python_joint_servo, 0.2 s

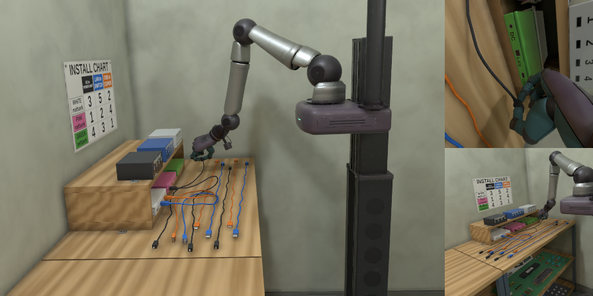R joints 35 64 4 104 -9 -36 -51, 529 -279 54, 13 -55 -82, 97 24 0, 1, tips 17 34 106, 19 57 108, 7 45 63, -10 43 56, -22 42 51. Torso joints 847. Base. Camera 341 1432 496, 5 -97 -22, -100 -4 -5
arm.servo_j([0.603, 1.120, 0.063, 1.808, -0.153, -0.633, -0.891])
arm.gripper.move(0.001)
arm.move_thumb(0.017, 0.034, 0.106)
arm.move_index(0.019, 0.057, 0.108)
arm.move_middle(0.007, 0.045, 0.063)
arm.move_ring(-0.010, 0.043, 0.056)
arm.move_little(-0.022, 0.042, 0.051)
torso.move(0.847)
base.move(0.000, 0.000, 0.000)

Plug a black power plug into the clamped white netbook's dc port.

arm.servo_j([0.698, 1.074, 0.122, 1.889, -0.442, -0.649, -0.874])
arm.gripper.move(0.000)
arm.move_thumb(0.018, 0.045, 0.101)
arm.move_index(0.020, 0.046, 0.101)
arm.move_middle(0.007, 0.044, 0.063)
arm.move_ring(-0.011, 0.044, 0.055)
arm.move_little(-0.021, 0.041, 0.051)
